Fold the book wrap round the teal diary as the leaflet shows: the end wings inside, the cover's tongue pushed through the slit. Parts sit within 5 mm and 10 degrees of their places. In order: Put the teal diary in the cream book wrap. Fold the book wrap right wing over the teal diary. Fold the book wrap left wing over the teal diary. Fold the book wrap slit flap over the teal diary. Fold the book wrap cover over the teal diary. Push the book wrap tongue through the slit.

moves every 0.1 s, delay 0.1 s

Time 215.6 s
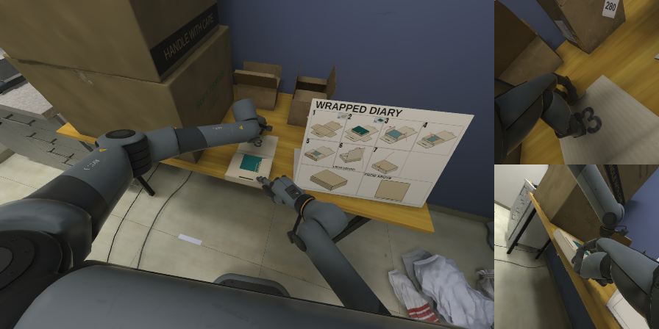C553 R520647327474589538450454574000t535577594i530610621m506541564r487538559e581619212 L510646397500600500465499406016t518475607i526429608m506456571r487459563e434581316 E509553

Ri499494501 L509503516500495500500
L507503514
Ri499493502 L504502508
Ri499494502 L501501503501500500500
hold
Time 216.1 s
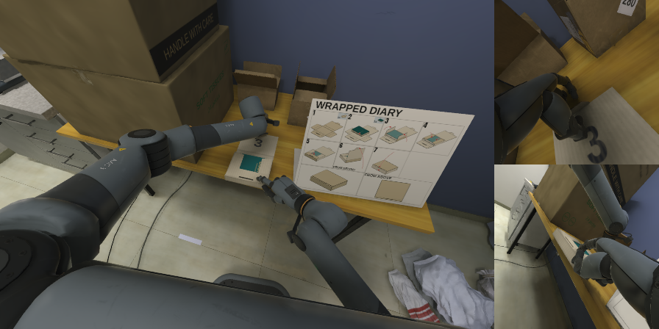C553 R520647327474589538450454574000t535577594i530610620m506541564r487538559e581619211 L513647404500600499472499404021t518480608i526428609m506456575r487460567e444581317 E509553

Ri499494503
Lt500497500i500503500
Ri499492503 Lt500495500i500506500
Ri499493503
Li500506500
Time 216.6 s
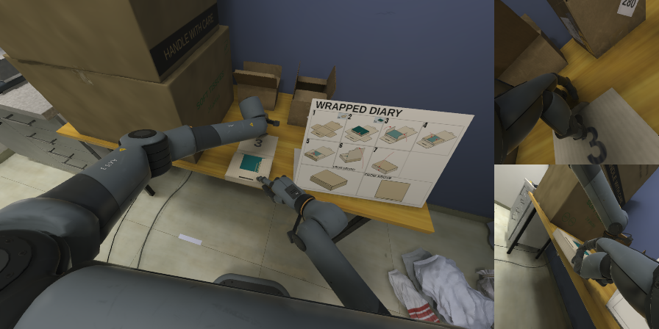C553 R520647327474589538450454574000t535577594i530610621m506541564r487538559e581619212 L513647404500600500472500404016t518477608i526432609m506456575r487460567e444581317 E509553

Lt500498500i500506500
Ri499494502 Li500506500
Lt500498500i500506500
Lt500497500i500506500
Lt499496500i499506500
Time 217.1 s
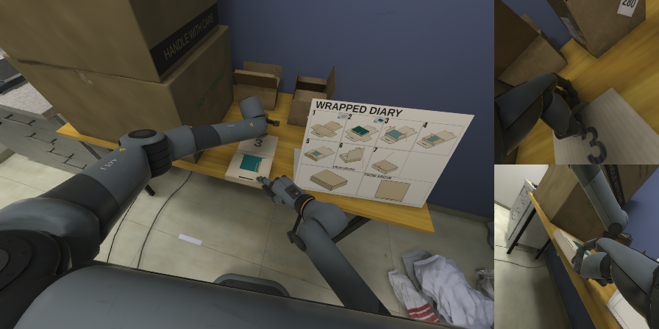C553 R520647327474589538450454574000t535577594i530610621m506541564r487538559e581619211 L513647404500600500472500404008t518473608i525440610m506456575r487460567e444581317 E509553

Lt499496499i499506499
Lt500496499i500506499
Ri499494501 Lt500496500
Lt500496500i500503500
Lt500496500
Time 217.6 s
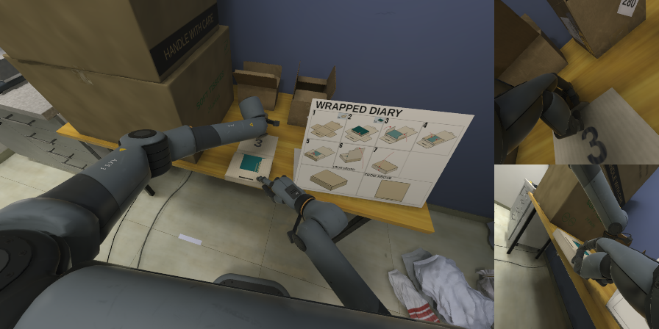C553 R520647327474589538450454574000t535577594i530610620m506541564r487538559e581619211 L513647404500600500472500404000t517467608i524449609m506456575r487460567e444581317 E509553

Ri499493502 Lt500495500
Lt501498499i500502499
Ri499494503 Lt501496498i500505497m500500497r500500498
Lt501493496i499507495r500500497
Ri499493503 Lm500500497
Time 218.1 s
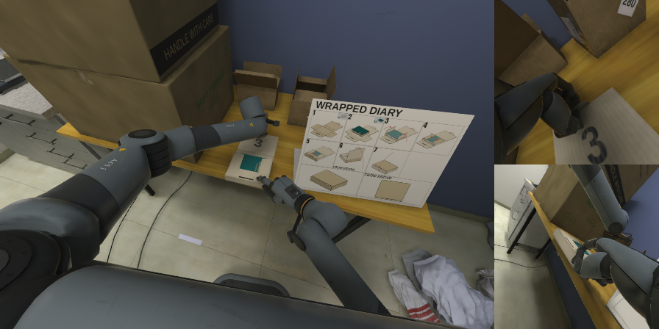C553 R520647327475589538450454574000t535577594i530610620m506541564r487538559e581619212 L513647404500600500472500404000t517465608i524450609m506456573r487460566e444581317 E509553

Lt501491496i499507496m500500497r500500497
Lm500500497r500500497
Lm500500497r500500497
L501500501m500500497r500500497
Ri499492503
